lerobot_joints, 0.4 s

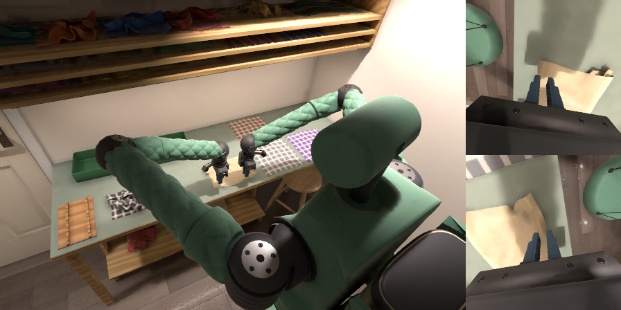R joints 92 42 -119 113 79 -64 -8, 666 -163 47, 0 0 -100, -99 14 0, 14. L joints 94 22 -120 104 85 -61 -16, 693 -14 48, 0 1 -100, 99 -14 0, 14. Torso joints 702. Base. Camera -77 426 1045, 61 -41 -68, -52 -85 4
{"right_j1.pos": 91.7, "right_j2.pos": 41.9, "right_j3.pos": -118.9, "right_j4.pos": 113.4, "right_j5.pos": 78.9, "right_j6.pos": -63.9, "right_j7.pos": -8.1, "right_grip.pos": 13, "left_j1.pos": 93.6, "left_j2.pos": 21.7, "left_j3.pos": -120.1, "left_j4.pos": 103.7, "left_j5.pos": 85.3, "left_j6.pos": -61.4, "left_j7.pos": -15.6, "left_grip.pos": 13, "t1.pos": 702.2, "forward.pos": 0.0, "left.pos": 0.0, "turn_left.pos": 0.0}

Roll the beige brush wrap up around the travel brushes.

{"right_j1.pos": 92.4, "right_j2.pos": 41.4, "right_j3.pos": -117.5, "right_j4.pos": 108.0, "right_j5.pos": 83.0, "right_j6.pos": -64.5, "right_j7.pos": -14.0, "right_grip.pos": 35, "left_j1.pos": 93.6, "left_j2.pos": 18.9, "left_j3.pos": -118.4, "left_j4.pos": 97.1, "left_j5.pos": 89.4, "left_j6.pos": -62.8, "left_j7.pos": -20.4, "left_grip.pos": 38, "t1.pos": 701.8, "forward.pos": 0.0, "left.pos": 0.0, "turn_left.pos": 0.0}
